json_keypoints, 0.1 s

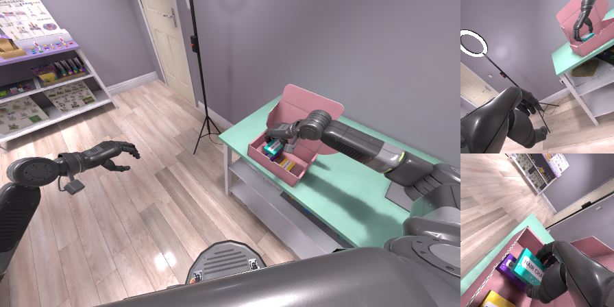R 485 -289 884, 12 -17 -98, 80 59 -1, 51, tips 15 15 124, 21 81 125, 4 81 126, -13 78 121, -28 76 110. L 459 283 931, 25 -23 -94, -70 63 -34, 34, tips 15 -22 124, 21 -71 125, 4 -72 125, -12 -72 121, -28 -74 110. Base. Head -10 50. Camera 82 -13 1390, 61 -11 -79, -17 -98 1
{"right": {"points": [470.5, -267.9, 1001.7, 456.5, -309.5, 884.5, 513.4, -267.5, 884.2], "thumb": [15.5, 15.3, 124.3], "index": [20.8, 81.1, 125.5], "middle": [4.3, 81.1, 125.5], "ring": [-12.8, 78.4, 121.3], "little": [-27.7, 76.4, 109.5]}, "left": {"points": [428.8, 311.1, 1043.7, 440.5, 300.4, 921.7, 478.2, 266.3, 940.4], "thumb": [14.8, -22.3, 123.8], "index": [21.1, -71.5, 125.3], "middle": [3.8, -71.5, 125.2], "ring": [-12.4, -72.3, 121.1], "little": [-27.8, -73.7, 109.6]}, "base": [0.0, 0.0, 0.000], "head": [-0.174, 0.874]}

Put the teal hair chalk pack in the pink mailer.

{"right": {"points": [472.5, -270.1, 972.4, 464.8, -307.3, 855.2, 509.8, -274.1, 855.0], "thumb": [15.5, 26.2, 123.1], "index": [20.8, 75.8, 125.2], "middle": [4.4, 76.7, 124.9], "ring": [-12.7, 77.7, 121.3], "little": [-27.6, 76.2, 109.5]}, "left": {"points": [428.8, 311.0, 1043.9, 440.4, 300.2, 921.9, 478.2, 266.1, 940.5], "thumb": [15.0, -22.4, 123.9], "index": [21.0, -71.1, 125.2], "middle": [3.8, -71.1, 125.2], "ring": [-12.3, -71.9, 121.6], "little": [-28.0, -73.8, 109.6]}, "base": [0.1, -0.1, 0.000]}
